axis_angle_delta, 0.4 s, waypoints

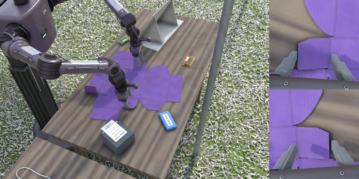R 619 -182 41, 21 13 -97, 2 -99 -13, 70. L 624 155 42, 21 -14 -97, -4 -99 13, 70. Base. Camera 891 -1108 1156, -17 66 -73, 98 19 -6

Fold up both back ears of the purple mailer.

right position: -0.1 0.5 -1.3; rotation: 0.98 0.02 0.18 5.3
left position: -0.2 -0.6 -1.4; rotation: -0.98 0.05 -0.19 5.1
base: 0.0 0.0 0.0
